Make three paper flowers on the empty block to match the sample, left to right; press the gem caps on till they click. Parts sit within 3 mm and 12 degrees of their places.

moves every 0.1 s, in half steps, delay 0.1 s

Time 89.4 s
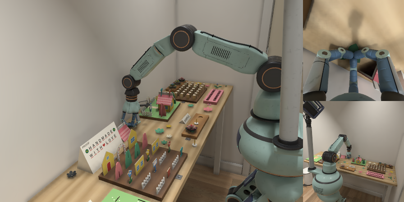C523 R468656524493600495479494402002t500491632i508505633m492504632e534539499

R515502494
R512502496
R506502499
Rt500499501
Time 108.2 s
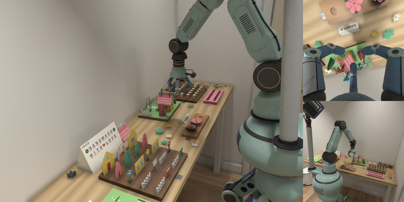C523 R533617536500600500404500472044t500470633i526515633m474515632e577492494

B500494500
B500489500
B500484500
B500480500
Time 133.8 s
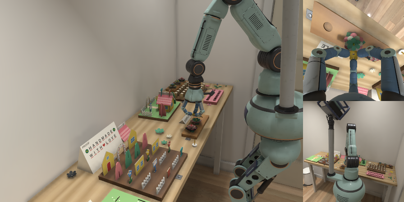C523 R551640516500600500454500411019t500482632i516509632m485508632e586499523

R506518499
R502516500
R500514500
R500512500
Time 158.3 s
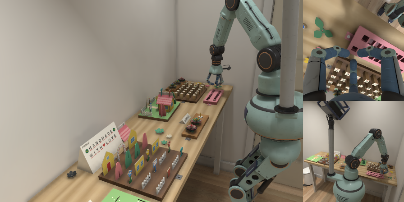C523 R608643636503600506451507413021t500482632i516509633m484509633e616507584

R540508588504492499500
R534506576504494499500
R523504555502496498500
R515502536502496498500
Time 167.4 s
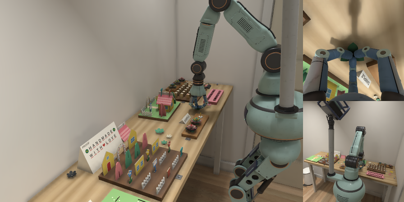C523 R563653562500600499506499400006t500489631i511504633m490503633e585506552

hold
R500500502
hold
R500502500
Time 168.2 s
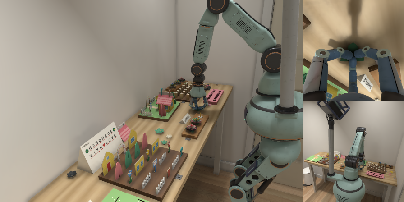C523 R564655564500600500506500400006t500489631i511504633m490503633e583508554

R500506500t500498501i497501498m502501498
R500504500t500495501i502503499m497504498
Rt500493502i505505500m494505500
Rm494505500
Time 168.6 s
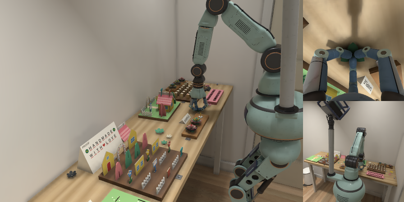C523 R564656564500600500506500400010t500486631i511506632m489505632e582509554

Ri504503501
hold
hold
R500492500
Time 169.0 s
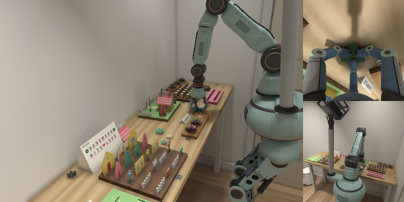C523 R564657564500600500506500400021t500482633i516509633m484509632e582509554

R500484500
R500472500
R500460500
R500456500
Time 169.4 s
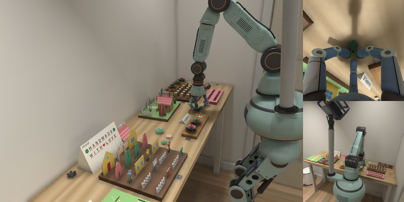C523 R563652564500600500506500400021t500481633i516509633m484509633e585507553

R500462500
R500476500
R500488500
hold
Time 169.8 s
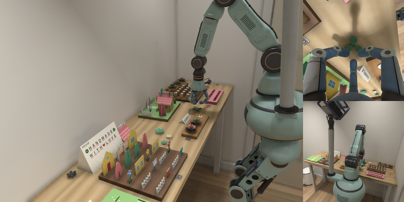C523 R564645564500600500506500400021t500481633i516509633m484509633e590501550

hold
hold
R500512502
R500524502500502500500
R500534502
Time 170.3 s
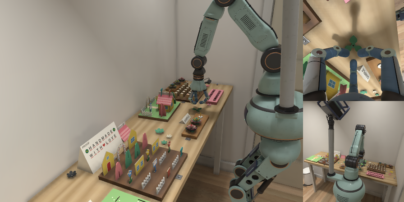C523 R564646564500600500506500400021t500481633i516509633m484509633e590501550

R498540502500504500500
R500536500
R500528500
R500520500
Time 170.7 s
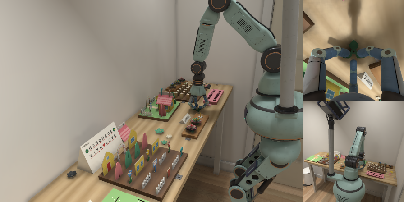C523 R564653564501600500504500400021t500481633i516509633m484509633e585507553

R500514500t500506500i495497500m504498500
hold
R500504500t500505500m504498500
Rt500505500i495497500m504497500
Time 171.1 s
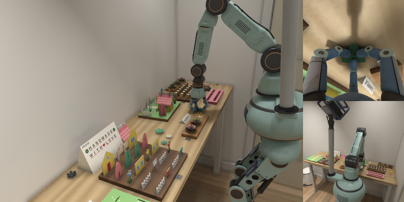C523 R564657564500600500504500400015t500485633i513508633m486508633e582509554

Rm504497500
Rt500505499i495496499m504497500
Rt500505499i494496498m500500499
Rt500501499i494495498m500500499
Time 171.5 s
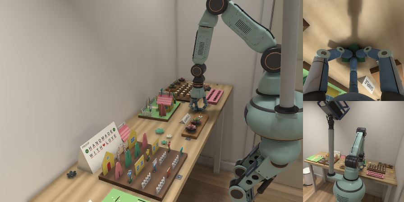C523 R564656564500600500504500400010t500488634i512508635m489506633e583509554

Ri494495498
Ri494495498
Rt500502499i498498498m502499499
Rt500504497i496497496m504498497
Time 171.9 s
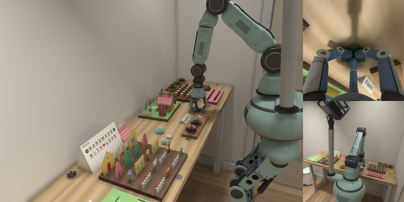C523 R564656564500600500504500400009t500488633i510506634m488506633e583509554

hold
Rt500504498m504498498
R500502500
R500492500
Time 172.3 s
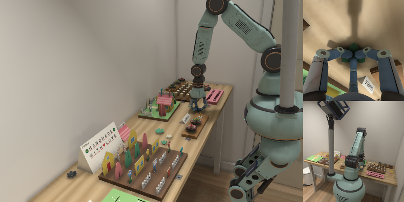C523 R564656564500600500504500400009t500488633i510507633m489507632e582509554

R499482496
R498470484
R494462467500498500500
R489456445
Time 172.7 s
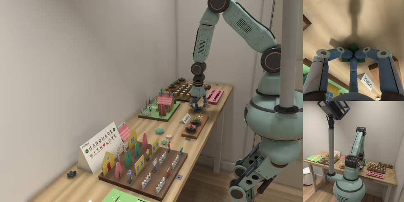C523 R563653563500600500504500400009t500488633i510507633m489507633e585506552

R484452425500498500500
R483456413
R482464412500498500500
R485476415
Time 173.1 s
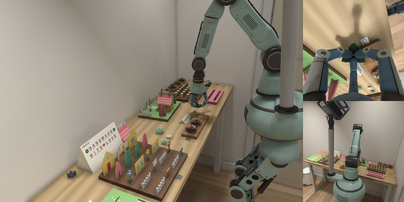C523 R560643548500600501505501400009t500488633i510507633m489507633e589498541

R487488427498498500500
R489498445
R493502463
R498504482
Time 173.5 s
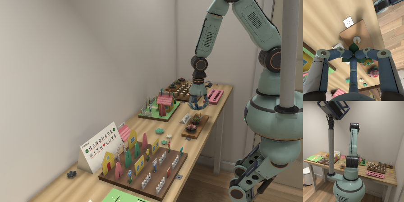C523 R557639532500600501507501400009t500488633i510507633m489507633e590496532

hold
hold
R500500500
R500500502
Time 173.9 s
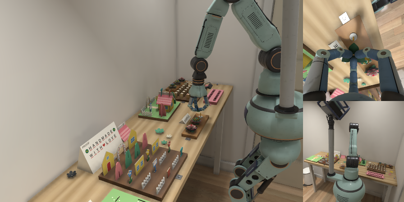C523 R557640530500600500507500400009t500488633i510507633m489507633e590497531

R509502507
R520506514
R527512519
R525514519
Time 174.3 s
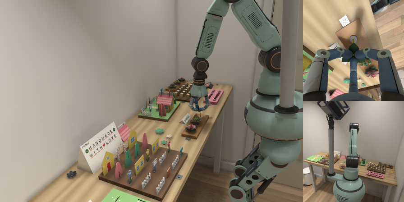C523 R559640531500600500507500400009t500488633i510507633m489507633e590496532

R516516512
R505518505
R500516500i496497498m504497497
R500514500
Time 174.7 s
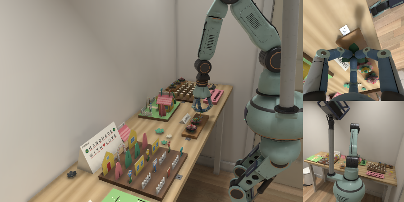C523 R562644534500600500507500400009t500488633i510507633m489507633e588498534

R500514500
R500514500
R500516500t500504497
R500518500
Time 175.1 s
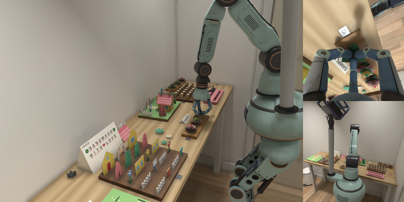C523 R562647534500600500507500400009t500488633i510507634m489507633e585500534

R500518500
R500514500t500503498i497498498m503498497
Rt500501499i499499499m501499499
Rt500499500i501501500m499501500
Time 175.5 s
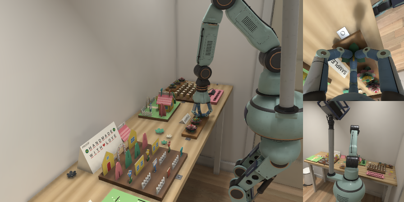C523 R562651534500600500507500400009t500488633i510507634m489507633e582503534

Rt500496500i503502500m497502500
Rt500495500i504502500m496502500
Ri504502500m498501500
hold
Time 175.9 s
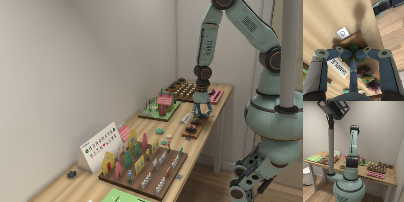C523 R562651534500600500507500400014t500485633i512508633m486508632e582503534

Ri501500499
hold
hold
R500490500
R500478500t500495499i505503500m495503500
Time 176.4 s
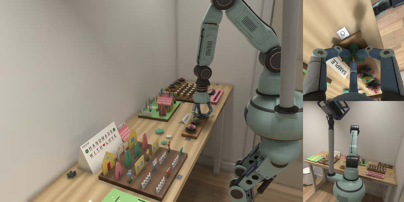C523 R562651534500600500507500400017t500483633i514509633m486508633e582503534

R500468502500502500500t500485500i514508501m486508501
R499462508500504500500
R495462527500508500500i509505500m491505500
R492468547500514500500
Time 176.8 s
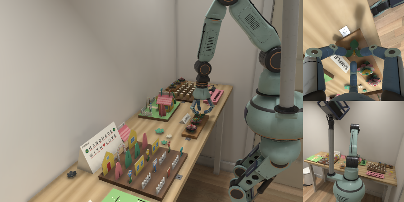C523 R562644535500600500505500400041t500471633i524514633m476514633e588498534

R485468569500520502500
R479464585500526502500
R474464592502528502500
R468468593502528502500
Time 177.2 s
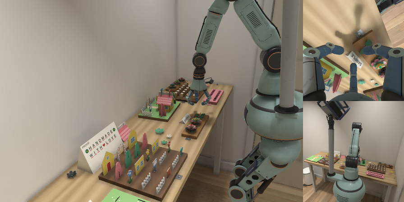C523 R559637549499600500491500400048t500468633i527516633m472516633e595495540

R464472595502528502500
R460476594502528504500
R454480593501528504500
R451486591500528502500
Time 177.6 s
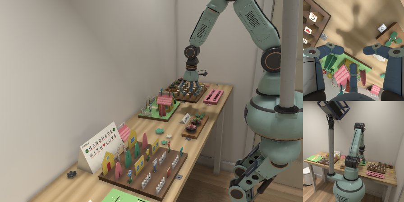C523 R551630569497600501470500405048t500468633i528516633m472516633e597495547

R447492590502528502500
R443500586502528504500
R438512585501528504500
R438524581501528504500
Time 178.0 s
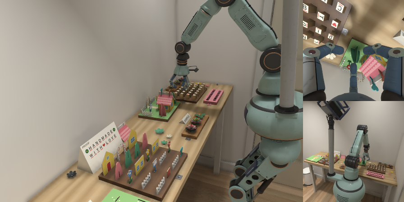C523 R540629589496600502450500413048t500468633i528516633m472516633e592502556

R440536578501528504500
R443544572501526504500
R454550562501524504500
R464550551502522504500
